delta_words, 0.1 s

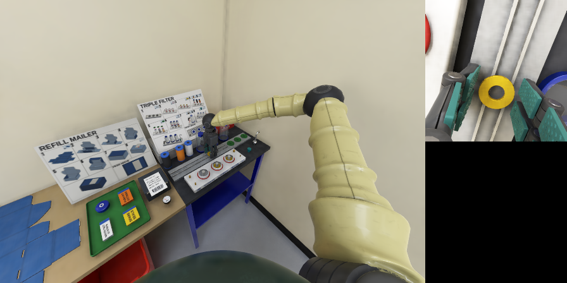R -13 627 666, 0 100 0, -61 0 79, 50. Base. Head -16 39. Camera 1464, 0 63 78, 100 0 0

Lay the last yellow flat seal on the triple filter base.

R right 0 close 14 B500500500
